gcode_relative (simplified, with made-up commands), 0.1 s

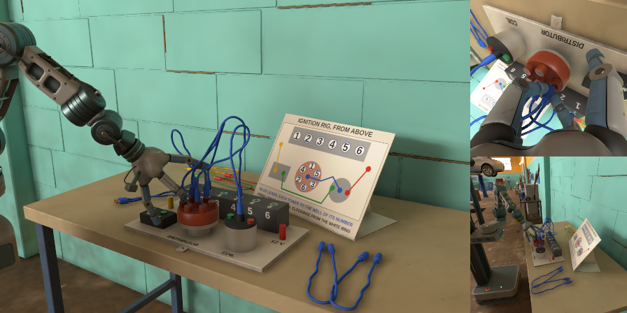R 546 -195 111, 58 -31 -75, 43 90 -4, 9, tips 0 -13 155, 97 0 156, 0 14 156, -97 0 156. Base. Camera -203 -1076 529, 71 65 -27, 67 -74 -2

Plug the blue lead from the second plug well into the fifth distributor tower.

G91 G1 X0.1 Y0.0 Z-3.2 A0.0 B0.0 C0.0 S0.0
